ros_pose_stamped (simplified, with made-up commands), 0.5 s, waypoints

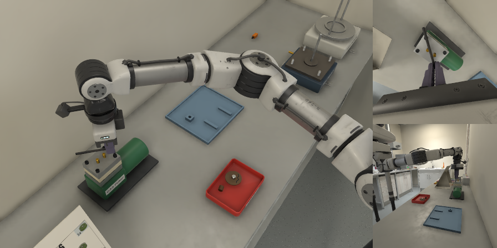R 822 195 170, 0 -1 -100, 74 -68 0, 4. Base. Camera 379 533 866, 36 -55 -75, -82 -57 3
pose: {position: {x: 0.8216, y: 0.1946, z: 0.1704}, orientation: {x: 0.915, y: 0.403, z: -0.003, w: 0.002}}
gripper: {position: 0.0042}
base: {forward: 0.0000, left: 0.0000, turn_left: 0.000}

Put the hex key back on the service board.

pose: {position: {x: 0.8209, y: 0.1955, z: 0.1779}, orientation: {x: 0.919, y: 0.394, z: -0.005, w: 0.001}}
gripper: {position: 0.0000}
base: {forward: 0.0000, left: 0.0001, turn_left: 0.001}
